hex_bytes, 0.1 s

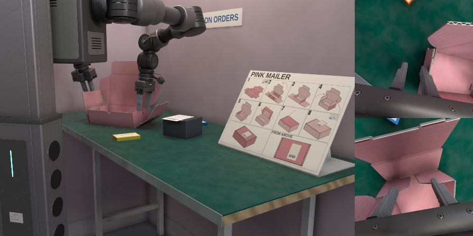R -153 254 1623, -11 99 -1, -36 -5 -93, 70. L -424 208 1760, 20 95 23, 91 -10 -40, 27. Base. Camera 338, 0 18 98, 100 0 0

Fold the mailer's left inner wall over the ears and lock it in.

7E67F781D8537FF82A79C8048778097BF800802BDB800800800
